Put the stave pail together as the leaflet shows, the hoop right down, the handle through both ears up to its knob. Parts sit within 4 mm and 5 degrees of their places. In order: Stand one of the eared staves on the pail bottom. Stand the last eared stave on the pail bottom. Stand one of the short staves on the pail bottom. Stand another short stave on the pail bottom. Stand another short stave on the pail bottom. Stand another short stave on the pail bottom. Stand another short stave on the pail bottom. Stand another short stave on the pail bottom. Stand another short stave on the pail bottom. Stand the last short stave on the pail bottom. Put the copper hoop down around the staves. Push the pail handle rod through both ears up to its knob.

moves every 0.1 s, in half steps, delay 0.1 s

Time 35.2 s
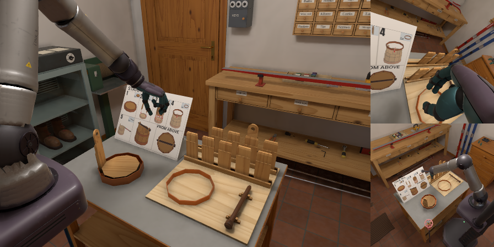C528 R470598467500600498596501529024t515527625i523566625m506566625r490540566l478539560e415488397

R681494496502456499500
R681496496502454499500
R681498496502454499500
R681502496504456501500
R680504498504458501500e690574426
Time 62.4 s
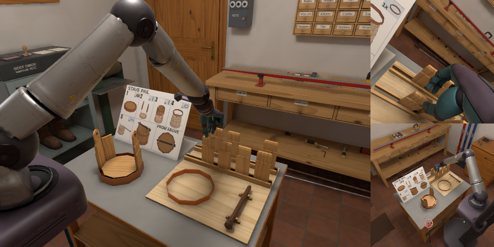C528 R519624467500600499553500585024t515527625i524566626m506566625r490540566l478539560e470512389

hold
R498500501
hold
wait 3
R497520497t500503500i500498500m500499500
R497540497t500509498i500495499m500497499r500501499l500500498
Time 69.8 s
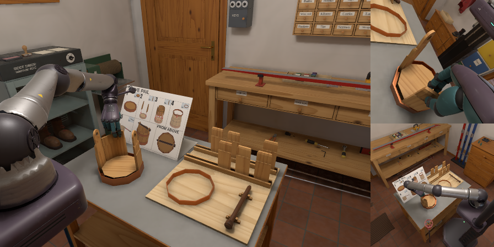C528 R419633486501600496518496402004t515538624i523557625m505557624r490543556l478541551e394554432

R502512494
R501510496
R501506496
hold
R501498496i498490496
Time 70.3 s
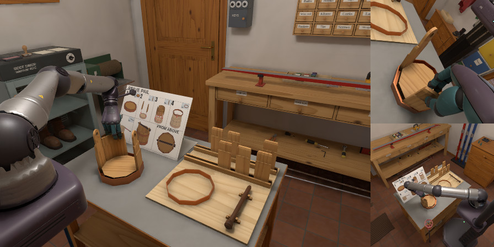C528 R419635485501600496518496402004t515538624i523557625m505557624r490543556l478541551e394556433

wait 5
R499498496t501511496i499494498m500495498
R499496496t500502500i500499500m500499500
R499494496t500498500i500502500m500502500
Rt500497500i500504500m500504500
R501494496t500496500i500505500m500505500
Rt500497500m500503500
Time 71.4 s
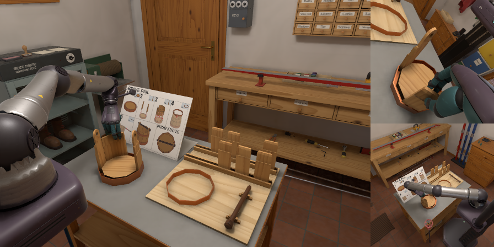C528 R419635485501600496518496402010t515535624i523560625m505560625r490543556l478541551e394555433

Rt500496500r500500503l500500503
Ri500501500m501501500r500499504l500499503
R501498498i500501500r500498507l501498506
Rl500499503
Rr500501503l500500503
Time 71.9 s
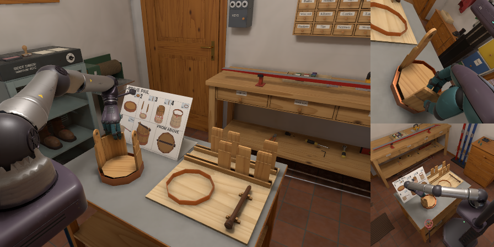C528 R419635485501600496518496402017t514531624i523563625m506563625r490541562l478540556e393555432

R501494496t501497500i500503500m500503500r500500502l500500502
R501468496r500500502
R506436495500498500500
R533410489501484498500r500499501l501500501
R566400482501468498500
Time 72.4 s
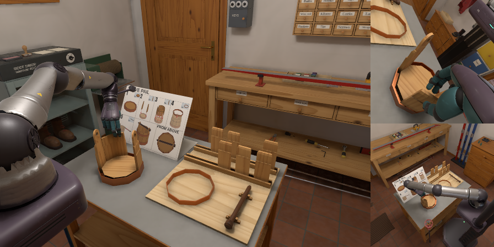C528 R419629485501600496519496402023t515528624i523566625m506566625r490541565l478540558e393552432

R606406474500448500500
R635418468500432500500l500499501
R651434464500420500500
R655448463500412500500
R651462462500410500500
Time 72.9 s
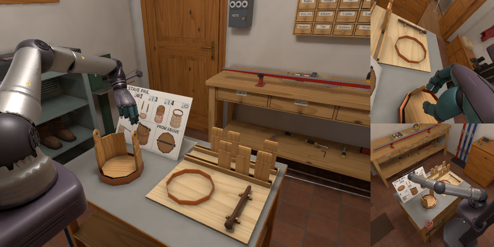C528 R442613480501600498555497417023t515528624i523566625m506566625r490540566l479539560e388535428

R646470465501408498500
R640480465501408498500e507434471
R638486464501408498500
R636490466501408498500
R636494466501408498500
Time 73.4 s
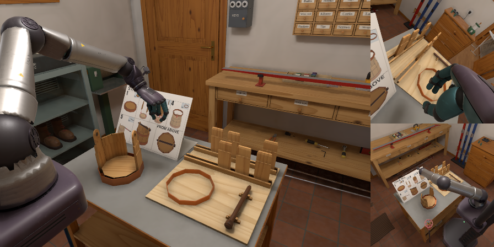C528 R470608474501600499593498464023t515528624i523566625m506566625r490540566l478539560e389520422

R636500466500408500500
R636504466500410500500
R636508466502412501500
R634510465502414501500
R627510467502420499500e702454427
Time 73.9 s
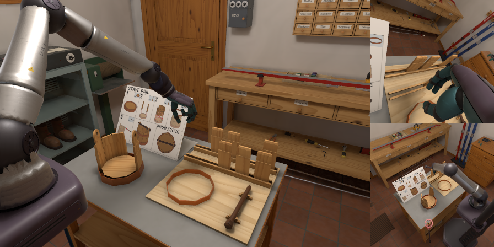C528 R496610467500600499597500525023t515528624i523566625m506566625r490540566l478539560e410506416

R622510470504428499500e704474413
R617512471504434499500e702494400
R622520470504436499500e707520387
R629530468502438499500e707548376
R620542469504442499500e688572381
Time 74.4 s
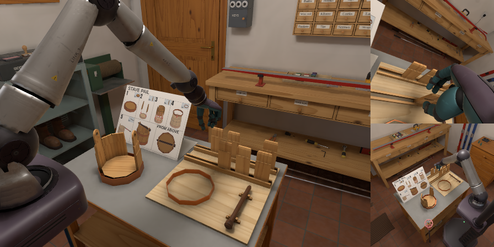C528 R519614461500600498574501567023t515528624i523566625m506566625r490540566l478539560e449501399

R600554472504452499500e658586397
R571550480506466500500
R539534487
hold
hold
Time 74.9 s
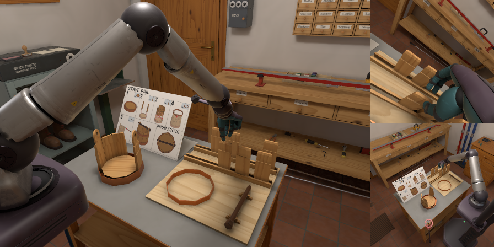C528 R535623457500600500554500584023t515528624i523566625m506566625r490540566l478539560e477514381

hold
R501500498500500500500
hold
hold
R498520501t500502500i500499500
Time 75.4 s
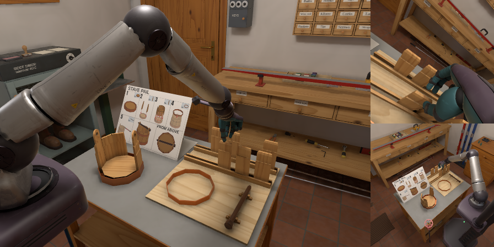C528 R536623457500600500553500585023t515528624i523566625m506566625r490540566l478539560e478515380

R498542501t500507498i500496499m500497499r500501498l501501498
R497556503t500504500i500495500m500496500r500501500l501500500
R499554504500498500500r500500501
R499540502i500496501m500497501l500500501
R498524499t500502501i500495500m500496501
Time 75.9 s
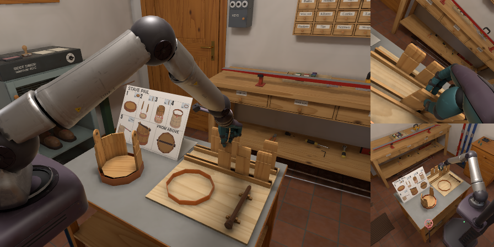C528 R535632457500600500553500585015t515532624i523562625m506562625r490540566l479539560e481520381

R499510498500500500500t500503500i500495499m500495500
Rt500504501i500497500m500495500
Rt500501500i500499500m500499500
R498500499t500509497i499496498m500496498r500500498l500500498
Rt501516494i498492497m499493496r500500497
